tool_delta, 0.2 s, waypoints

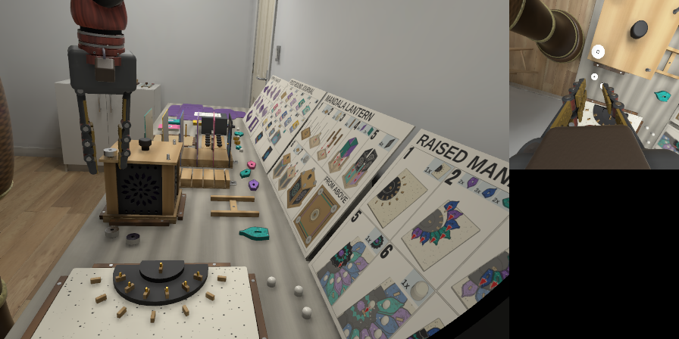R -239 197 544, -6 99 10, 89 1 46, 34. Base. Camera 359, 3 34 94, 100 -9 0

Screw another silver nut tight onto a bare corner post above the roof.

R496501543498499509500 B500500500
